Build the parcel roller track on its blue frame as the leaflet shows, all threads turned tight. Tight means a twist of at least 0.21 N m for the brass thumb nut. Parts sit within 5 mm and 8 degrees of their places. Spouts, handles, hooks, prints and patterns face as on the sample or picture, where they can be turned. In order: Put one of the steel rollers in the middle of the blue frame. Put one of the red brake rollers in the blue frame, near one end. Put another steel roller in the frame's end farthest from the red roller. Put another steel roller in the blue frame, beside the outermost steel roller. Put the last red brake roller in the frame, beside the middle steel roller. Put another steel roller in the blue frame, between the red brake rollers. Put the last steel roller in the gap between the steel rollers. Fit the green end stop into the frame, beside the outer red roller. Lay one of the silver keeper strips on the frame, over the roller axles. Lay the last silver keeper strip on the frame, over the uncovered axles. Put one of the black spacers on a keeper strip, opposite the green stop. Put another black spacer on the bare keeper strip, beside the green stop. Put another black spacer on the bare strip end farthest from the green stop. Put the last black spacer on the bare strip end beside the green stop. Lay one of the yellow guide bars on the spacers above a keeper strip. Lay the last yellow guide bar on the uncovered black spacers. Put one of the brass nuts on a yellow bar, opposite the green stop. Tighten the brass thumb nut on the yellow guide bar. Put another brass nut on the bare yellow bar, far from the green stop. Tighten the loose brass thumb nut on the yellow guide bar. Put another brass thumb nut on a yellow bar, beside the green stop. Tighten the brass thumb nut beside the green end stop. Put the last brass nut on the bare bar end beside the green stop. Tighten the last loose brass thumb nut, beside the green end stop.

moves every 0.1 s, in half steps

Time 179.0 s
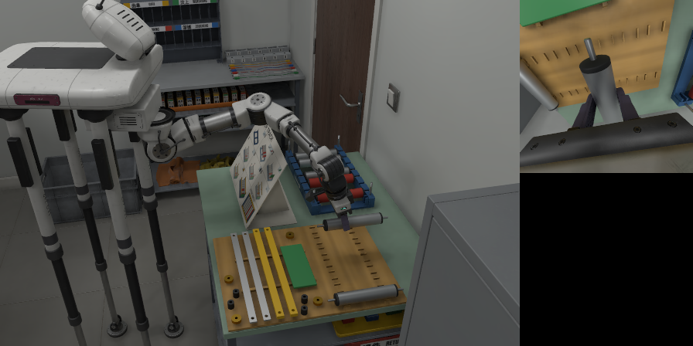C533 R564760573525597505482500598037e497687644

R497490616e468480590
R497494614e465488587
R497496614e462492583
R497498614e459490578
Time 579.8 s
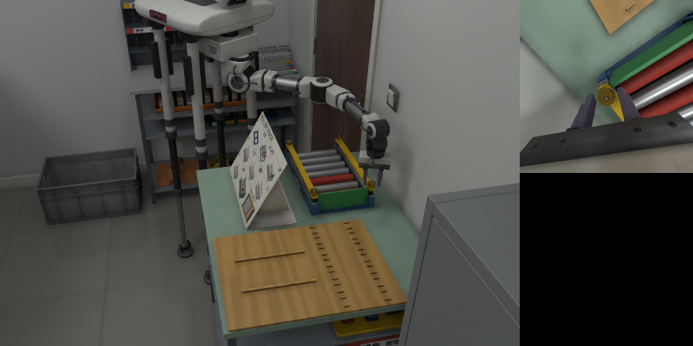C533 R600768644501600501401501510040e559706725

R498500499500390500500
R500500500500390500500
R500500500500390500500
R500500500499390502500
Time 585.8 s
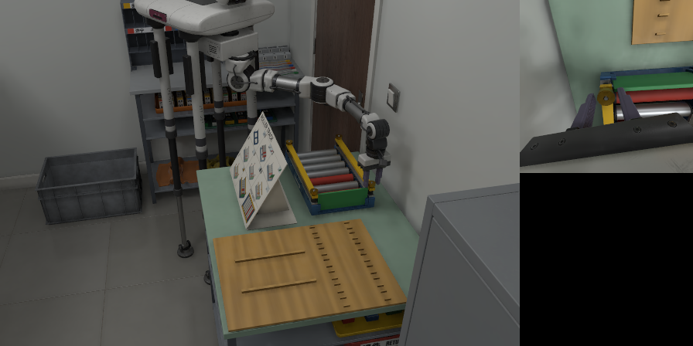C533 R599768644501600500406501466040e560706726

R500502500499390502500
R502500501499390502500
R500500500500390500500e501490498
R500500500502390501500
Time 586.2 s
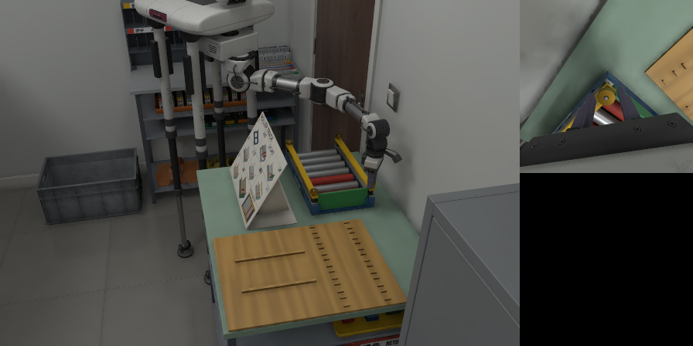C533 R599768644500600500467500406040e560707726

R500498500500390500500
R499502502500390500500
R502500501500390500500e502494501
R500500500500390500500
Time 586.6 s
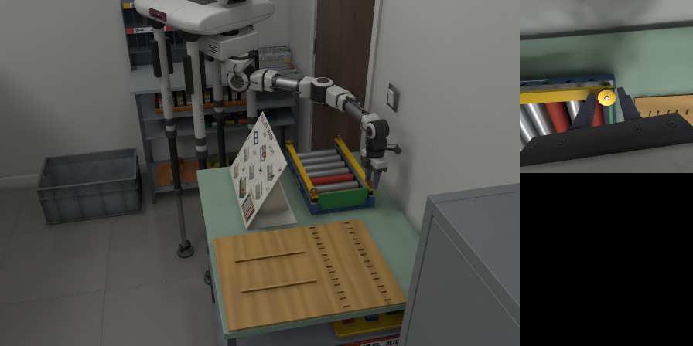C533 R599768644501600500543500410040e560706726

R500498500500390500500
R497500501500390500500
R500500500500416500500
R500500500500460500500e501492498
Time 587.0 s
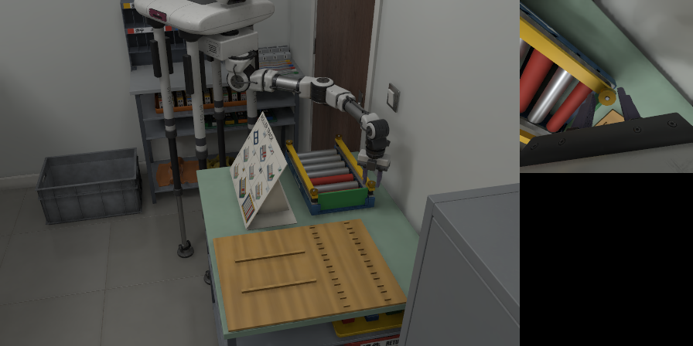C533 R599768644501600501592500461040e560707726

R500500500500490500500
R500500500500500500477
hold
hold
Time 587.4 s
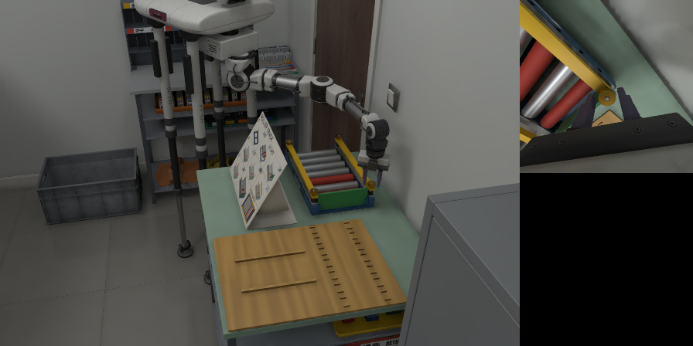C533 R599768644501600501594499465040e560705726

hold
hold
hold
R499500502500500500490
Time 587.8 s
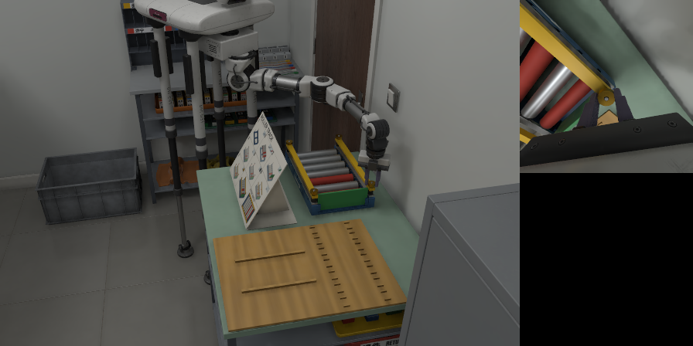C533 R600768644501600500594499465027e560705726

R499500502500526500490
R497500501500568500490
R497500501500600500500
R497500501500610500500
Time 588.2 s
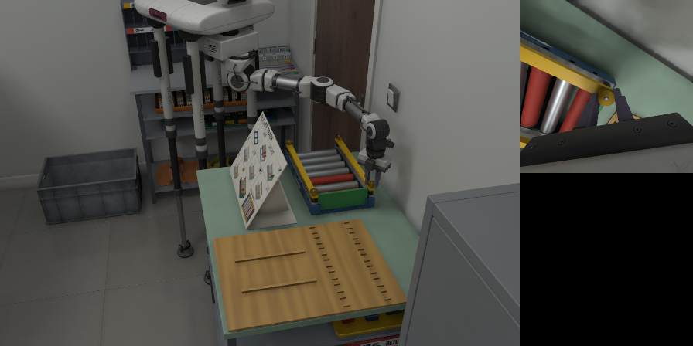C533 R600768644501600500573500431027e560706726

R497500501500612500500
R497500501500612500500
R497500501500612500500
R497500501500612500500
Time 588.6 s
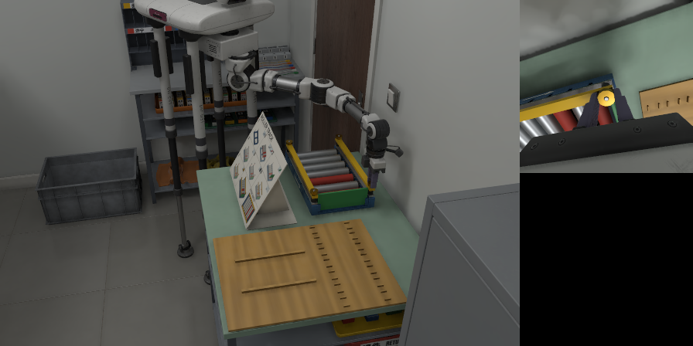C533 R600768644501600500503500400027e560708726

R497500501500612500500
R497500501500612500500
R497500501500612500500e502480501
R497500501500612500500
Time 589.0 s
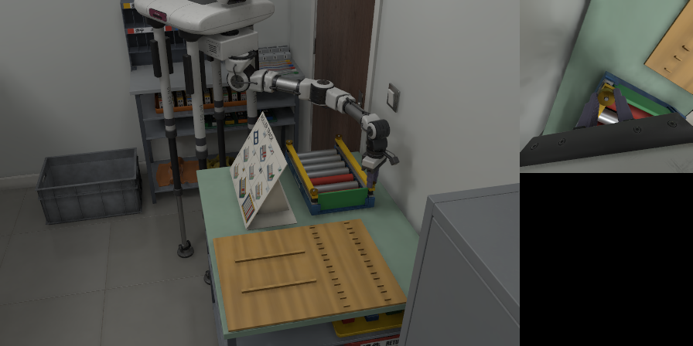C533 R600768644500600500431500427027e559707726

R497500501500610500500
R497500501500610500500e502498501
R497500501500612500500
R497500501500612500500
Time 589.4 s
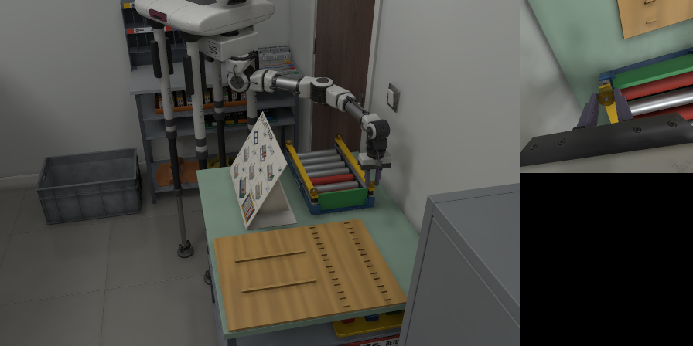C533 R600768644500600500401500487027e559706726

R497500501500584500500
R497500501500542500500
hold
hold
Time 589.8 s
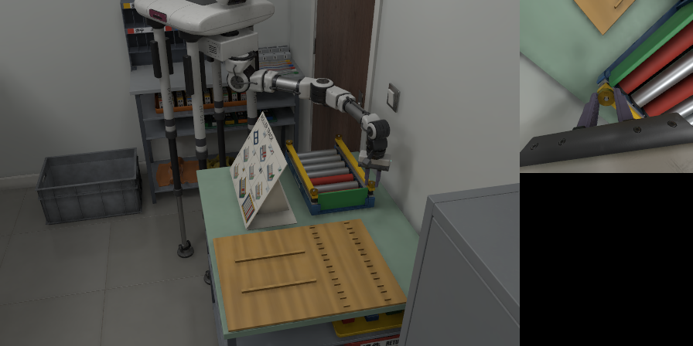C533 R599768644500600500406500534027e559707725

R500500500
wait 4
R500500500500500500513
hold
hold
hold
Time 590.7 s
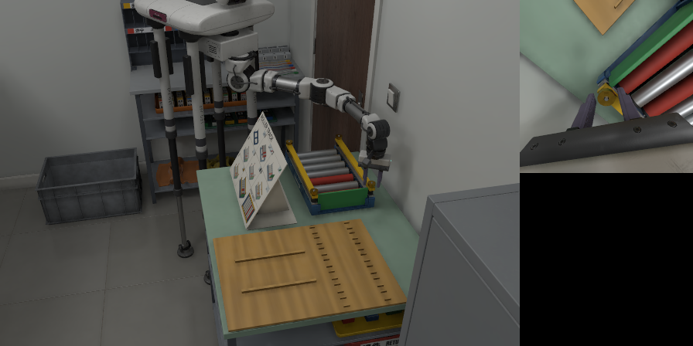C533 R599768644500600501406500534040e559707725

hold
hold
R500500500500482500500
R499500502500440500500
R499500502500406500500
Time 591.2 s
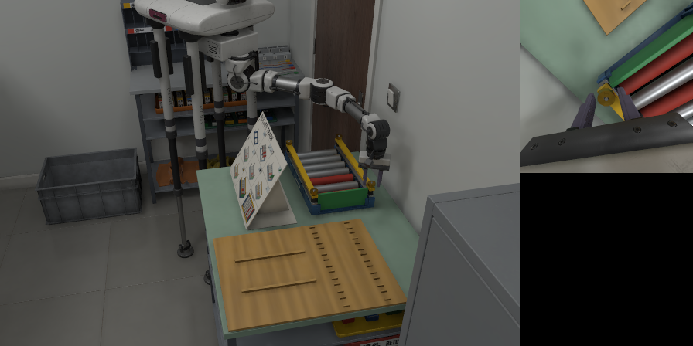C533 R599768644500600500401500516040e559708726

R500500500500392500500e501496503
R500500500500390500500
R500498500500390500500
R500500500500390500500e500502500
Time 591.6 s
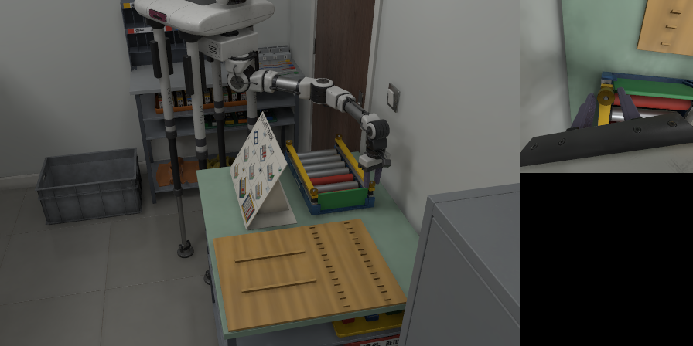C533 R599768644501600500418501443040e560708726

R500500500500390500500
R500500500500390500500e501494498
R500502500499390502500
R500500500500390500500
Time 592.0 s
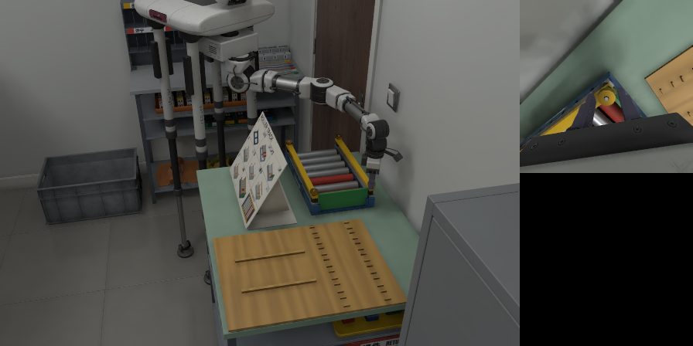C533 R599768644501600500482500402040e560707726

R500500500500390500500
R500500500500390500500e500496500
R502500501499390502500
R500498500500390500500
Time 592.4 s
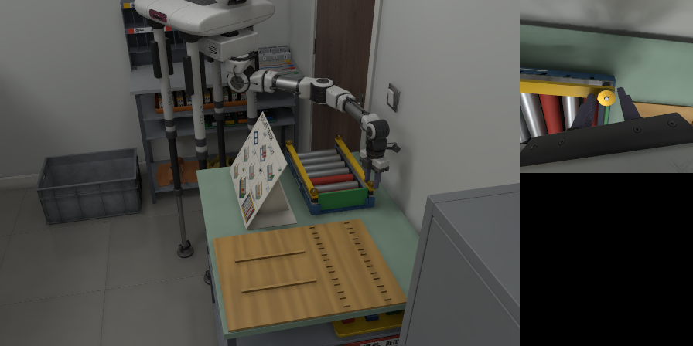C533 R600768644501600500557500418040e560707726

R499500502500390500500e502498501
R500500500500410500500
R502500501500450500500
hold
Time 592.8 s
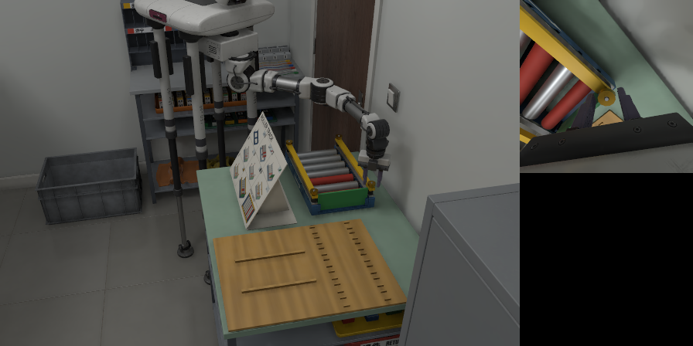C533 R600768644501600500594499465040e560707726

hold
R500500500500500500477
hold
hold
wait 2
